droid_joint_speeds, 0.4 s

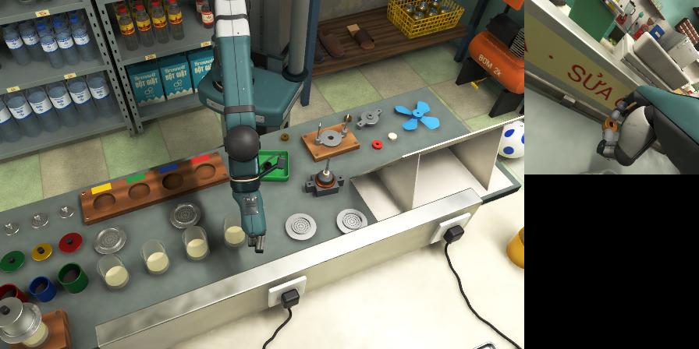R joints -31 27 91 23 0, 602 339 903, 4 2 -100, 86 51 4, 9, tips 18 29 107, 18 63 108, 7 44 63. Torso joints 470. Base. Camera 1048 560 1784, -56 -26 -79, -42 91 0

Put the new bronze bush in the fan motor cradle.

[0.00, -0.02, 0.02, -0.01, 0.00, 1.00, 0.000, 0.000, 0.000, 0.000, 0.000, 0.000, 0.000, 0.000, 0.000, 0.000, -0.035, 0.000, -0.001]
